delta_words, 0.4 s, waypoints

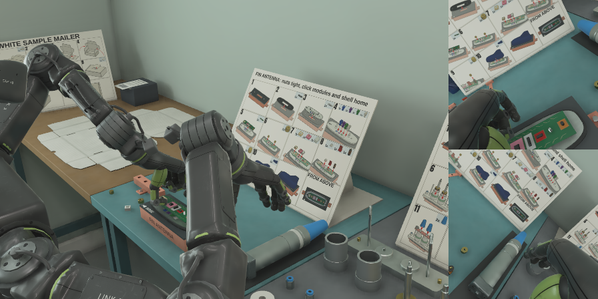R 16 489 824, 0 100 1, 69 -1 73, 96, tips 15 -12 123, 21 106 124, 4 106 125, -13 107 122, -28 104 102. L -144 575 1043, 6 99 -12, -78 -3 -62, 28, tips 16 -17 107, 16 -77 107, 6 -44 74, -10 -40 66, -22 -40 58. Base. Camera 641, -2 40 92, 100 6 0

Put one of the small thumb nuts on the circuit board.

R right 0t500500500 L right 1 up 3 away 1 tipaway 0 close 1t500500500i500500500m500500500r500500500l501501501 B500500500
